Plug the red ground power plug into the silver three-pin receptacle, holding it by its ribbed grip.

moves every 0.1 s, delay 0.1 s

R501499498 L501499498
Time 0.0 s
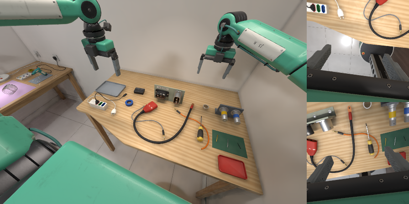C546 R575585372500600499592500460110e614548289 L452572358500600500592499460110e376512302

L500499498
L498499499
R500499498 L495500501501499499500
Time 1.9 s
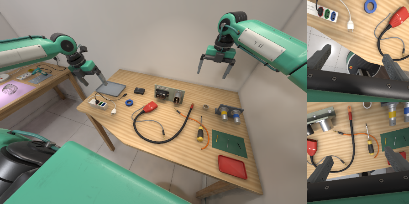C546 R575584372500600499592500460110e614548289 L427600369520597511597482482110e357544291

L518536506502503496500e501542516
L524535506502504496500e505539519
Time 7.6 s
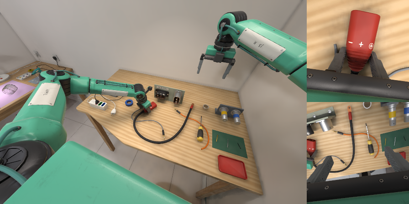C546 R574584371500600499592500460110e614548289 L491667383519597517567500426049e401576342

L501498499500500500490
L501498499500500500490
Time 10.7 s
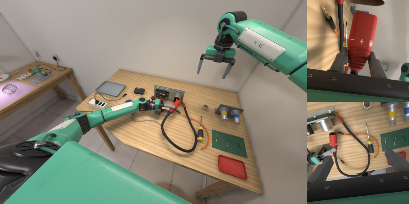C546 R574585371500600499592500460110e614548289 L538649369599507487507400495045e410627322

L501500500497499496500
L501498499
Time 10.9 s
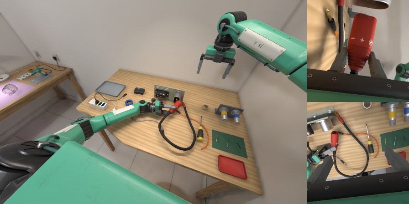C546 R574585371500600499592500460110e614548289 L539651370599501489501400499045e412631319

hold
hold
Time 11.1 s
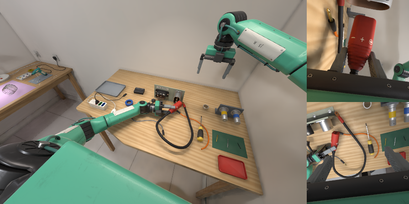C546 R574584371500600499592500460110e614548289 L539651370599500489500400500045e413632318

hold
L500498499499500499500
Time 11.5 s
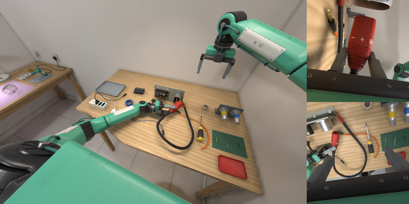C546 R574584371500600499592500460110e614548289 L539651370599500489500400500045e413632318

hold
hold
L501498498499498500500
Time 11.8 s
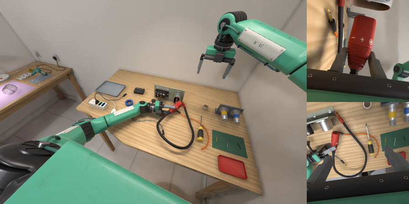C546 R574584371500600499592500460110e614548289 L539651370599499489499400500045e413632318

L501499498499495501500e500506493
L501499499498491501500
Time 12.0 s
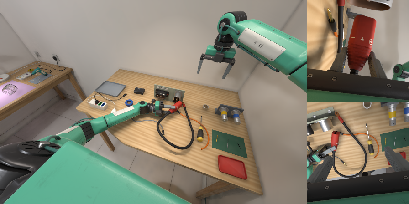C546 R574585371500600499592500460110e614548289 L539651370600500491500400500045e413632318

L502497499498487501500e496512483
L502497500498484502500e496513482
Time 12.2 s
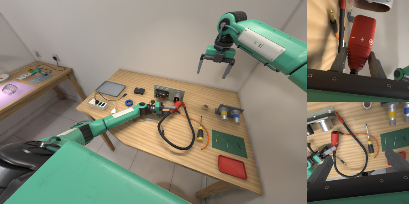C546 R574585371500600499592500460110e614548289 L539651370600501498501400501045e412634315

L503497500498483502500
L504497501498483502500
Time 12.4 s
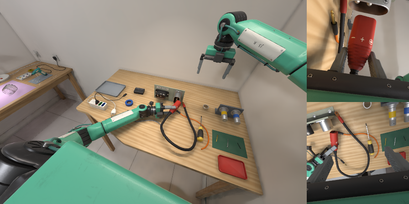C546 R574585371500600499592500460110e614548289 L539651371599503511503400503045e410637311

L504497501498484502500
L503497501498486502500
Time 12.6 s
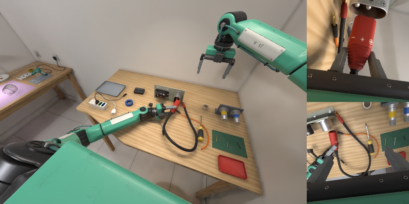C546 R574585372500600499592500460110e614548289 L540651371597505523504400504045e409637309

L503497501498489501500
L502497500499492500500
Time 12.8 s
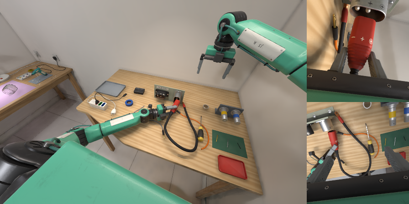C546 R574585372500600499592500460110e614548289 L540651372594507532505400506045e407636310

L502498500499495500490
L501498499499498500490
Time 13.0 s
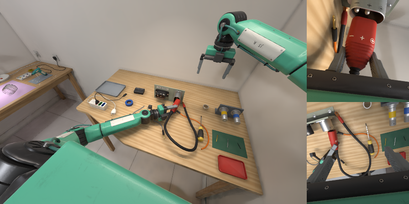C546 R574585372500600499592500460110e613548289 L541650372593507537505400506051e407636310

L500497499500499500490
L500498498500499500490
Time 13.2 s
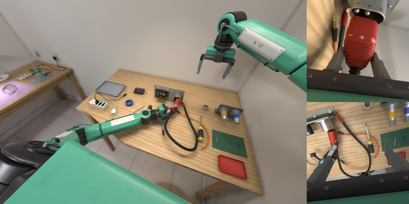C546 R574585372500600499592500460110e614548289 L541650372592508538505400507056e407635311

L501498498500500500490
L501498499500500499490
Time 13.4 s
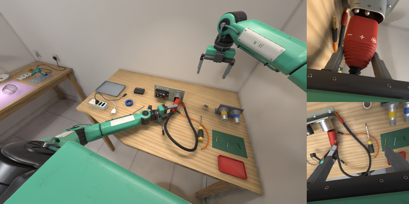C546 R574585371500600499592500460110e614548289 L541650372592508538506400506059e407635311

L500498499499500499490
L500498498499500500490
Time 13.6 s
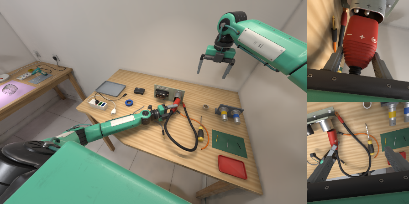C546 R574585371500600499592500460110e614548289 L541650372592507538505400506061e407635311

L500497499500499500490
L501498499
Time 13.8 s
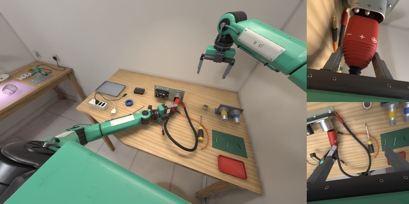C546 R574585371500600499592500460110e614548289 L541650372592508538506400506062e407635311

hold
hold
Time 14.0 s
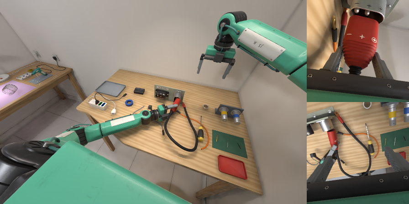C546 R574585371500600499592500460110e614548289 L541650372592508538506400506062e407635311

hold
L499498499
L498498501499500499500
L497497502499500498500
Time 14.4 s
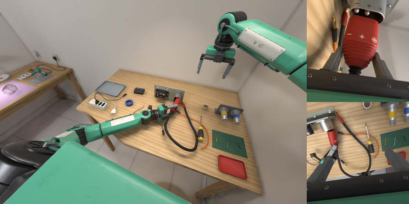C546 R574585371500600499592500460110e614548289 L541650372592508538506400506063e407635311

L497497502
L497498501500500498500
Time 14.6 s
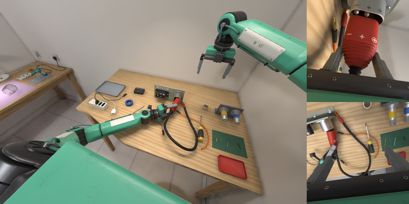C546 R574585371500600499592500460110e614548289 L540650373592507538505400507063e407636310

L498497502
L499498502500499498500
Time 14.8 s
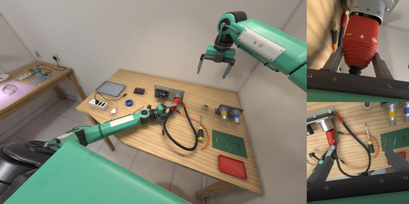C546 R574585371500600499592500460110e614548289 L539650374592506538504400506063e407637308

L500497503
L502498503
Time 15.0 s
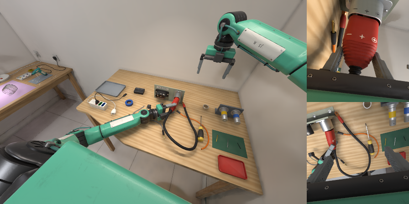C546 R574585372500600499592500460110e614548289 L539650374592505538502400506063e408638307

L504497503499498500500
L505498502499496500500
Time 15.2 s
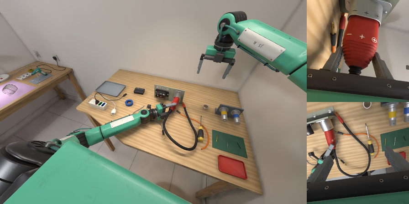C546 R574585372500600499592500460110e614548289 L539650375592504538502400506063e409639307

L506498502500494499500
L506498501500494499500
